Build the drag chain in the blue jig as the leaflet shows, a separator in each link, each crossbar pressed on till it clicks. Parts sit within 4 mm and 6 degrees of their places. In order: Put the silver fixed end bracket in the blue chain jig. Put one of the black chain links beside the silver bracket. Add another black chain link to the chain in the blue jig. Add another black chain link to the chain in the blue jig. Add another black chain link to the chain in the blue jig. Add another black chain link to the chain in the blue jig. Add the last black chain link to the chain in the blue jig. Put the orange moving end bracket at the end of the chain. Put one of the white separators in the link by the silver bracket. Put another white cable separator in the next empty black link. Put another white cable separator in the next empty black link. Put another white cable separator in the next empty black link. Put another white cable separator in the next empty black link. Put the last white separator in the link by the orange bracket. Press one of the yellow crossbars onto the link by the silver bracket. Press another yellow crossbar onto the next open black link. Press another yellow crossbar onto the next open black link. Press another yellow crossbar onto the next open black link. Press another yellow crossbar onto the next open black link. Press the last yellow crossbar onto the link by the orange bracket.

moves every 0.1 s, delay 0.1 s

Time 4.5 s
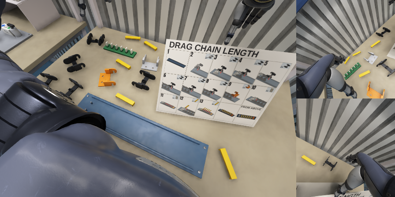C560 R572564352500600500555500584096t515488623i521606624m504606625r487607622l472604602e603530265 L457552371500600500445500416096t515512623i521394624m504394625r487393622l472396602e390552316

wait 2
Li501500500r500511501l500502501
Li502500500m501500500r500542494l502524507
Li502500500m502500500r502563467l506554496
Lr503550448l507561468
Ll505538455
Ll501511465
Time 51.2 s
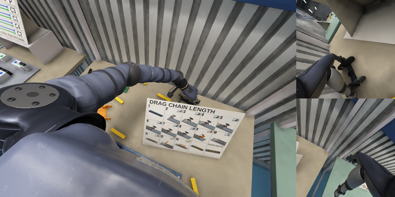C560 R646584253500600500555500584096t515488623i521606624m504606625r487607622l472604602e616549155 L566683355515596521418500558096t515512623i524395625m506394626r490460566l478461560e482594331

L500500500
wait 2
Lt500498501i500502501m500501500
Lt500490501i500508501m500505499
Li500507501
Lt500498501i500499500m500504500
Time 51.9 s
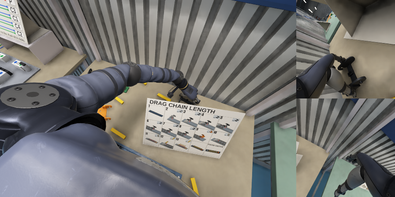C560 R646584253500600500555500584096t515488623i521606624m504606625r487607622l472604602e616549155 L566683355516596521418500558095t515509623i524399626m506398625r490460566l478461560e482594331

Lm500506500
L500500500
Lm500505500
Lm500506500
Lt500492502i500502501m500503500l500500499
Lt500482504i499507502m500507500r500500497l501500498
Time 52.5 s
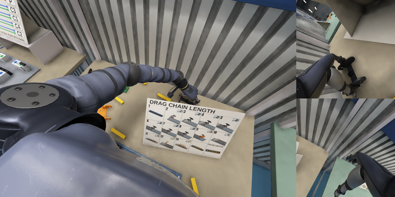C560 R646584253500600500555500584096t515488623i521606624m504606625r487607622l472604602e616549155 L566683355515596521418500558095t515510624i524396625m506404625r490460566l478461560e482594331

Lt501471504i499512503m500512500l501500497
L500499500t501471503i499513503m500514499r500500497
L500498500m500515499r500500497l501500497
L499493500t501474503m500516499r500500497
L498487501r500500497l501499498
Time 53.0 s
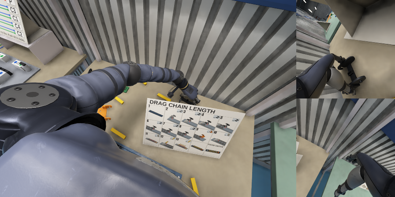C560 R646584253500600500555500584096t515488623i521606624m504606625r487607622l472604602e616549155 L566682355515597521418500558089t515505625i523398626m506403625r490460562l479461556e482594331

L490477503i500513503r500500497l500500498
L478468504
L462469508r500499497l500500498e455473524
L449478510e448479517
L441489511e447486510
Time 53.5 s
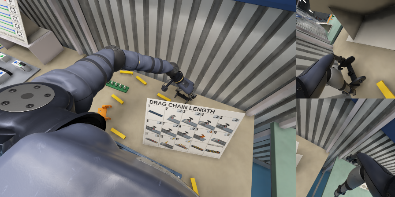C560 R646584253500600500555500584096t515488623i521606624m504606625r487607622l472604602e616549155 L554669358515596522418500558090t515506625i524398626m506404625r490459558l479461553e467584341

L439496512r499499499l500499499
L439499512
L440500512
L440500512r500499499l500499499e456494492
L439500512e459492491
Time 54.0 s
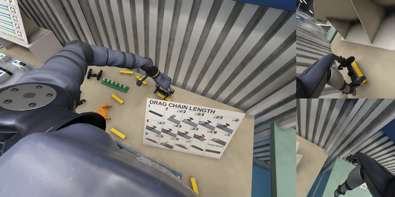C560 R646584253500600500555500584096t515488623i521606624m504606625r487607622l472604602e616549155 L522667364516596522418500558090t515506625i524398626m506404625r490458557l478460552e438579341

L439500511e461492488
L440500511e465494487
L441500504499498501500e463490484
L442500491500494501500e459486481
L451499474500488501500e456479477
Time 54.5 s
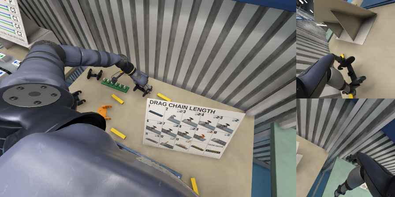C560 R646584253500600500555500584096t515488623i521606624m504606625r487607622l472604602e616549155 L489667368515597521417500556090t515506625i524398626m506404625r490458556l478459551e417574334

L463500456500483501500e459477475
L475500450500483501500e467479477
L482500454500484501500e476481482
L485500459500485501500e483482487
L490500470500489500500e491485494
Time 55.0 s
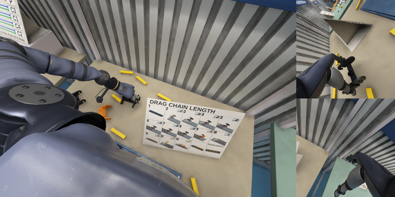C560 R646584253500600500555500584096t515488623i521606624m504606625r487607622l472604602e616549155 L472667346506597525404498529090t515506625i524398626m506404625r490458556l478459551e397563323

L495499483500494499500
L498500489499497499500
L498501488499497500500e496501494
Re500499500 L497500490500497501500e492504490
L496499490500496501500
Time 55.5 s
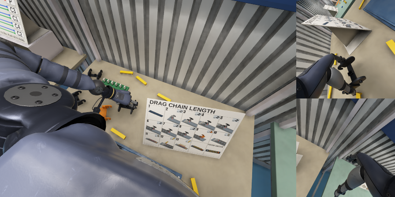C560 R646584253500600500555500584096t515488623i521606624m504606625r487607622l472604602e616549155 L469667336504597525402499519090t515506625i524398626m506404625r490458556l478459551e394559320

Re501499500 L496499490501496501500
L497499490501496501500
L496501490501496500500
L496502490500496500500t501475503r500499500
L496500491500496500500
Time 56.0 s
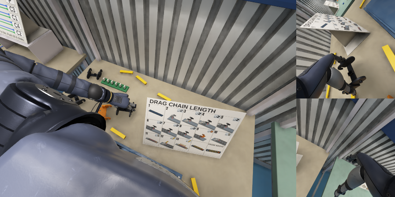C560 R646583253500600500555500584096t515488623i521606624m504606625r487607622l472604602e616547155 L467666331502597526401498513090t515506625i524398626m506404625r490458556l478459551e390559315

L496500491500496500500
L495500486500495501500
L493500481500494501500
L492500477500492500500e496498493
Re500501500 L492500477500492500500e497499494
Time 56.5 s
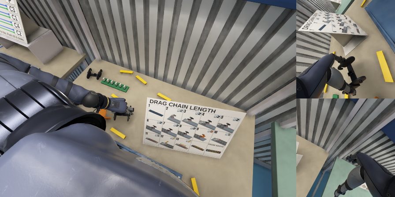C560 R646583253500600500555500584096t515488623i521606624m504606625r487607622l472604602e616547155 L463666322498597526400497501090t515506625i524398626m506404625r490457556l478459551e388558312

L491500475500491500500e497500494
L490500466500487500500e497502494
Re501501500 L487499451500480501500
L492499443500472501500
L498499441500466502500
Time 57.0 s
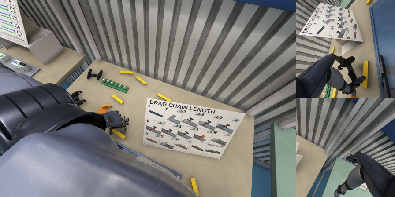C560 R646584253500600500555500584096t515488623i521606624m504606625r487607622l472604602e616548154 L458667304491597524403497475090t515506625i524398626m506404625r490457556l478459551e386560309

L505499444500463502500
L510499448499462502500
L512499452499464502500
L511500457499467502500e515544430
L508505469499476501500
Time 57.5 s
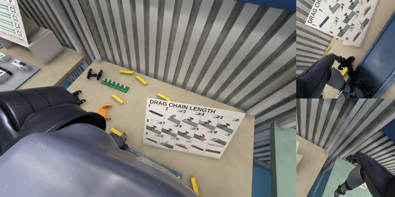C560 R646584253500600500555500584096t515488623i521606624m504606625r487607622l472604602e616548155 L462666273475596510446494416090t515506625i524398626m506404625r490457556l478459551e386593270

L505512483499487501500
L502511493499494501500
hold
hold
L500500500
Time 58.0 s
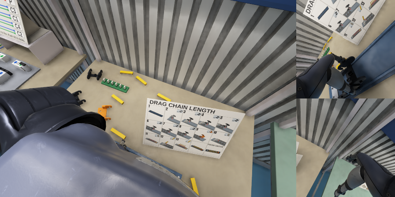C560 R646584253500600500555500584096t515488623i521606624m504606625r487607622l472604602e616548155 L463670268473596505458493410090t515506625i524398626m507404625r490457556l478459551e389598261

hold
L501502502500500499500
L501504505499499499500
L500506505499498499500
L500506502
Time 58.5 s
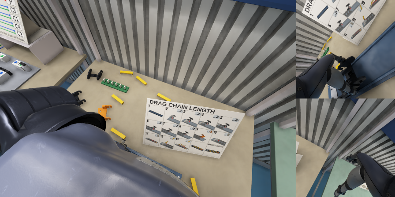C560 R646584253500600500555500584096t515488623i521606624m504606625r487607622l472604602e616548155 L463671269474596504458493409090t515506625i524398626m506404625r490457556l478459551e389598262

L500504499
L499502497
L499503497501500500500
L499506498503500499500
L499509499504500498500
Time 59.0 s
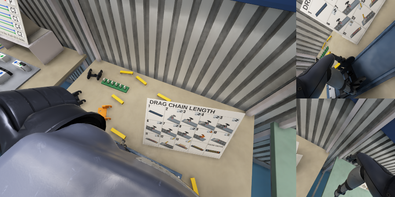C560 R646584253500600500555500584096t515488623i521606624m504606625r487607622l472604602e616548155 L463673269475597505459494409090t515506625i524398626m507404625r490457556l478459551e390598262

L499511499504500498500
L500512500503500498500
L500512500
L500510500
L500508500
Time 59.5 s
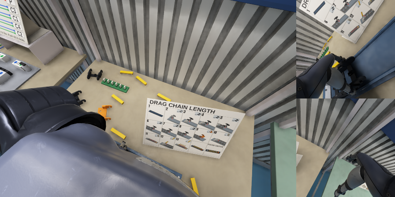C560 R646584253500600500555500584096t515488623i521606624m504606625r487607622l472604602e616548155 L463680269477597510459500409090t515506625i524398626m507404625r490457556l478459551e391600260

L500505500t500476503m499516500
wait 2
L499500501t501484503i500508502m500510500
L500498501t500496501i500502501m500502500
L500497500t500501500i500499500m500499500
L500496500t500501500i500498500m500497500
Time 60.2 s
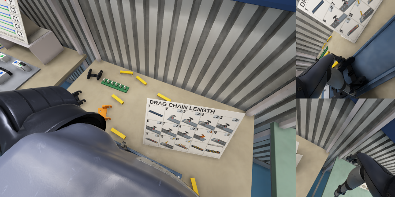C560 R646584253500600500555500584096t515488623i521606624m504606625r487607622l472604602e616548155 L463681269478597510459500409092t515508624i524398626m506404626r490457556l478459551e391600260

L500490500t500501500m500496500
L500483500m500496500
L500479500t500502500m500494500r500501502l500501501e495494504
L500479500i500497499m500494500r500503503l500501503
L500486500t500501500r500503504
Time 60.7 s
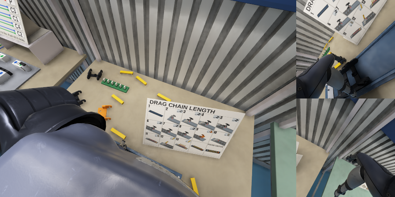C560 R646584253500600500555500584096t515488623i521606624m504606625r487607622l472604602e616548155 L463674269477597510459500409096t515510624i524398626m506398626r490457557l478459551e390598261

Lt501501500i500497499r500501506l501501506
Ll501501504
Lr500501503l500500503
Lr500500502l500500502
Lr500500502 B498500496
